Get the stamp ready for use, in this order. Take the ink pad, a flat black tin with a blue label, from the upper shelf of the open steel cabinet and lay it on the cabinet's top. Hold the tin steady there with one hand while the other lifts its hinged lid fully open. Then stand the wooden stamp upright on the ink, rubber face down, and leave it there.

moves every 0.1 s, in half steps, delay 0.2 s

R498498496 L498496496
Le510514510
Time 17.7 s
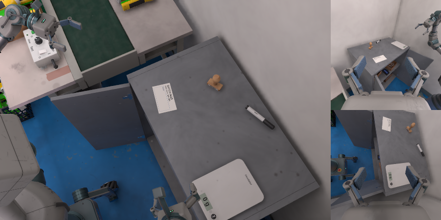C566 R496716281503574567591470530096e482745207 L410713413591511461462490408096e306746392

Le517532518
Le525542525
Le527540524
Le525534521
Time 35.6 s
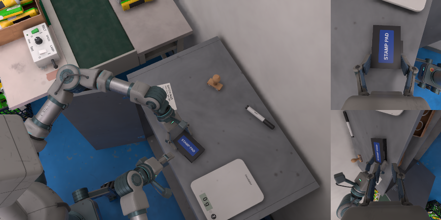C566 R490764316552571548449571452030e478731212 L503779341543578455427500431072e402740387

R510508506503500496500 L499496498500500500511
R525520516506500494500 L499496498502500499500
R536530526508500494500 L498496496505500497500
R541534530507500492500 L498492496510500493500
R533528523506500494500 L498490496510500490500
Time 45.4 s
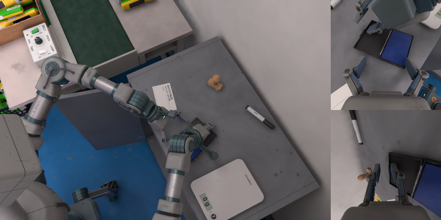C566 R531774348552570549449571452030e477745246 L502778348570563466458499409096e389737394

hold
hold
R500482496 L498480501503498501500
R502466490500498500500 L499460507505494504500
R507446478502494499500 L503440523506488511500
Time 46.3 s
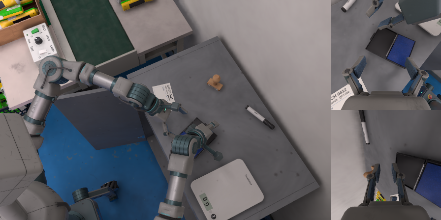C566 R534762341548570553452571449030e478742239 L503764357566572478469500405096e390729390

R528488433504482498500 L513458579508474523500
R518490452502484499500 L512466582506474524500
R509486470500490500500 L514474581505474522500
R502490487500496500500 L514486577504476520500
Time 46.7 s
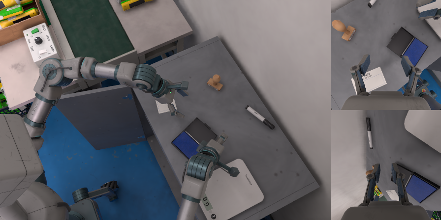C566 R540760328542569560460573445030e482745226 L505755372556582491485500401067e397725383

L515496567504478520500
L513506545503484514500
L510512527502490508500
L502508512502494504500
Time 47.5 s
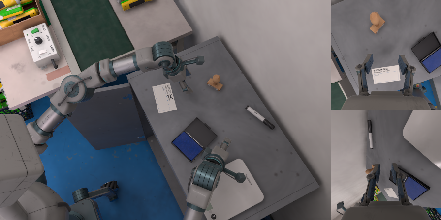C566 R541759326540569561461573443030e482745225 L510755390541591502505500400066e412728371

hold
hold
L494498497
hold
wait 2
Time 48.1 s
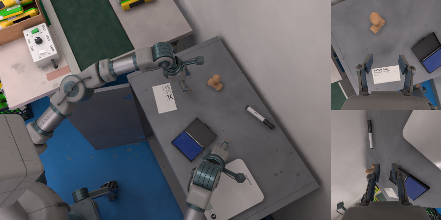C566 R541759326540569561461573443030e482745225 L509755391541591502505500400066e412728371

B501500500
B509500500
B524500500
B539500500
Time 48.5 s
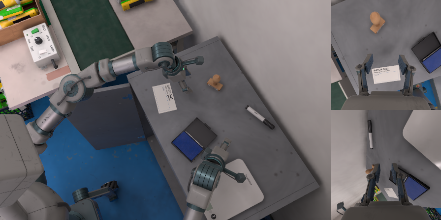C566 R541758326540568561462573443030e483745226 L510754391541591502505500400066e413728372

B548500500
B549500500
B543500500
B530500500
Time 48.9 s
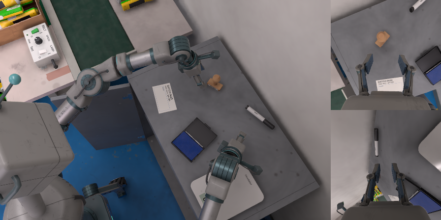C566 R560760334539569561461573443030e500745234 L529756399540591502505500400066e430728379

B514500500
hold
hold
hold
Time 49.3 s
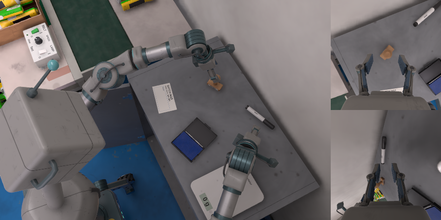C566 R567759337539569561461573443030e508744236 L536755402541591502505500400066e437727383

hold
hold
hold
hold
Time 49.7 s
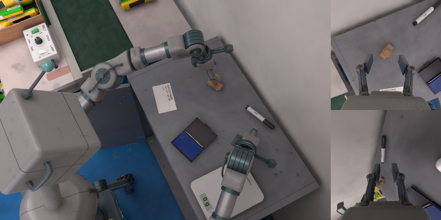C566 R566759337539569561461573443030e508745236 L535755402541591502505500400066e437728383

R496498497 L500516496
L508536494
L512548493500498500500
R499496498 L515546494
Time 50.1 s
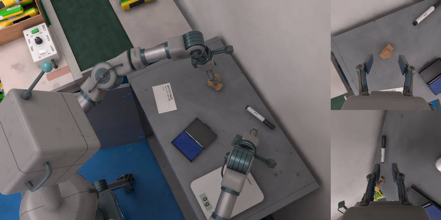C566 R566759337540569561461573443030e508745236 L537760401541591502505500400066e437729383

L512538496
L508526498
L504516498
L501506497
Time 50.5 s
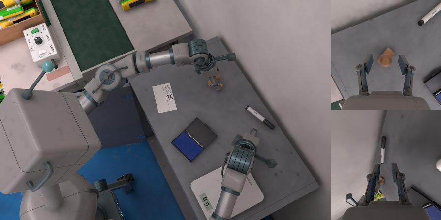C566 R566759337540569561461573443030e508745236 L540768401541591503506500400066e440733384

hold
hold
hold
L496498497500500500460
L495498496500500500460
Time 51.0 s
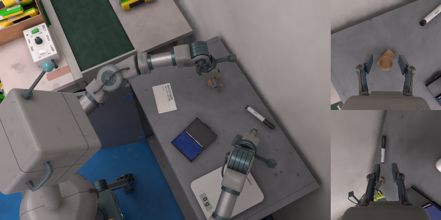C566 R566759337540569561461573443030e508745236 L540769401541591503506500400066e440734384

L495498496500500500460
L495496498500500500460
L495496498500500500463
L496498497
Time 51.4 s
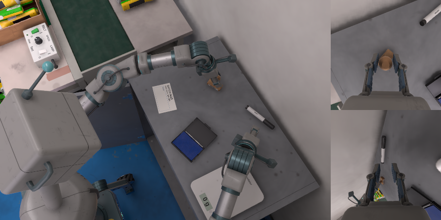C566 R566759337540569561461573443030e508745236 L540769401541591502506500400030e440734384

L494488492
L490470485
L479456466500502500500
L466450436500506500500
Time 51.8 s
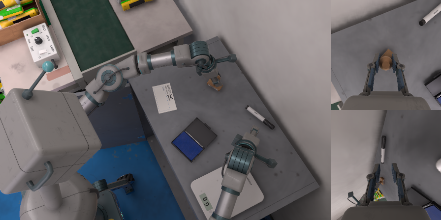C566 R566759337540569561461573443030e508745236 L540767400541591502506500400030e440733383

L457454414500508500500
L451464404498508501500
L448474398498508501500
L451482399498508501500e474468498
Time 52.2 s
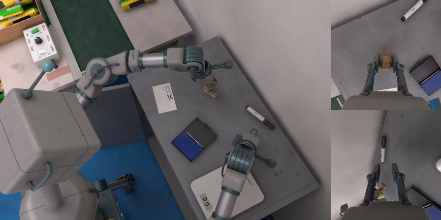C566 R566759337540569561461573443030e508745236 L531757381541591501500501400030e430723387

L450486398498510501500
L450492398499510503500
L450498398499508503500
L450504398498508501500
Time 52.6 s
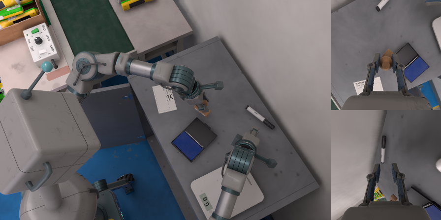C566 R566759337540569561461573443030e508745237 L522755362541591498494501400030e423716387

L452512401498508501500
L454520409498508501500e502486483
L464526428498508501500e506492486
L477528453
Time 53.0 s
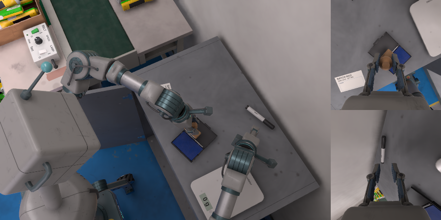C566 R566759337540569561461573443030e508745237 L512758341541591496489500401030e421711384

L488522477
L494514492
L496504497
L497500499
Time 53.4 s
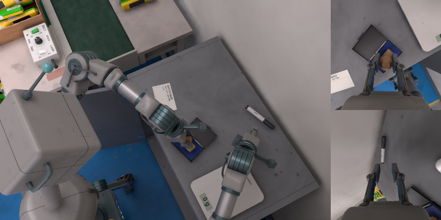C566 R566759337540569561461573443030e508745237 L509764335541591494487500401030e421711383

hold
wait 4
L500496500
L501494502
L498496501
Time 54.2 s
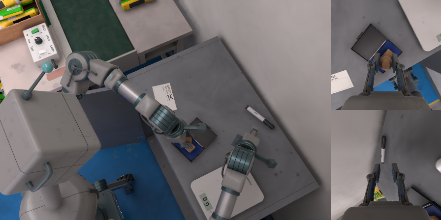C566 R566759337540569561461573443030e508745237 L509764335541591494487500401030e421711383

hold
hold
hold
L497502499
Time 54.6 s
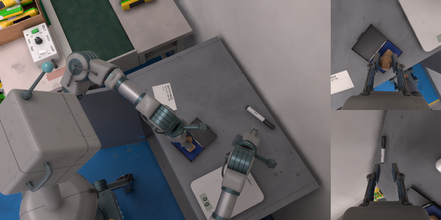C566 R566759337540569561461573443030e508745237 L509764335541591494487500401030e421711383

L497506499
L497508499
L497508499
L497508499
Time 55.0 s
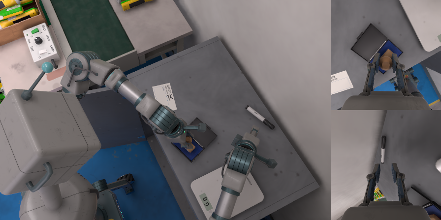C566 R566759337540569561461573443030e508745237 L509766335541591494487500401030e421712384

L497496499
hold
hold
hold
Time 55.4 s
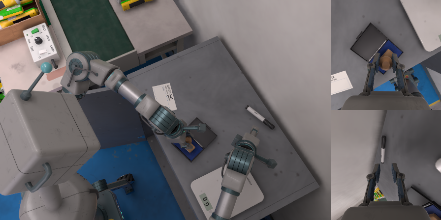C566 R566759337540569561461573443030e508745237 L509766335541591494487500401030e422712384

hold
hold
L497498499500500500536
hold
hold
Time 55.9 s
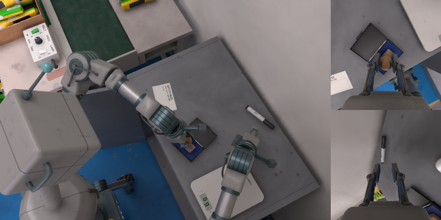C566 R566759337540569561461573443030e508745237 L509766335541591494487500401030e421712384

hold
hold
hold
L497492499
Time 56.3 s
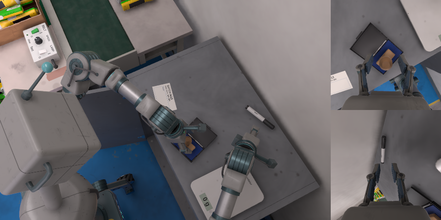C566 R566759337540569561461573443030e508745237 L509766335540591494487500401066e422712384

L491478500
L483460502
L475438504
L471422504
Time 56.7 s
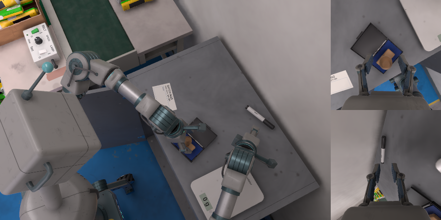C566 R567759337540569561461573443030e508745237 L508762335540591494487500401066e420711384

L471418502e490496503
L476424502e496500502
L483444502e501498497
L488462499e506504499
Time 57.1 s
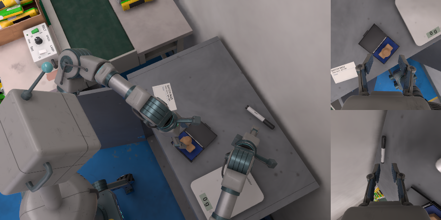C566 R566759337540569561461573443030e508745237 L503747336541591494487500401066e415708385

L493480499
hold
hold
hold
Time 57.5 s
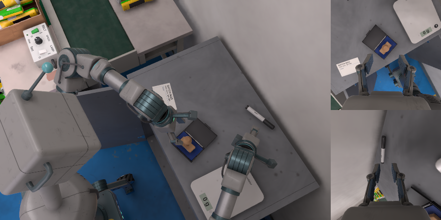C566 R566759337540569561461573443030e508745237 L501741336540591494487500401066e415708385

hold
hold
hold
hold
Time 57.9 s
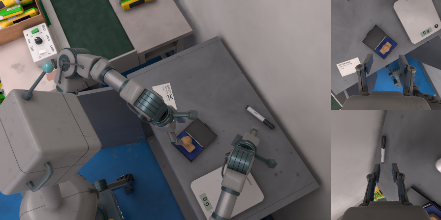C566 R566759337540569561461573443030e508745237 L501741336540591494487500401066e415708385

hold
hold
hold
hold
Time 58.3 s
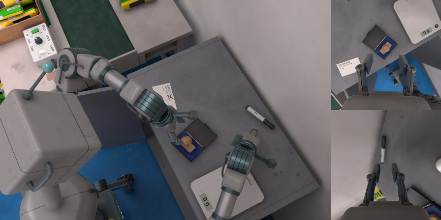C566 R566759337540569561461573443030e508745237 L501741336540591494487500401066e415708385

done
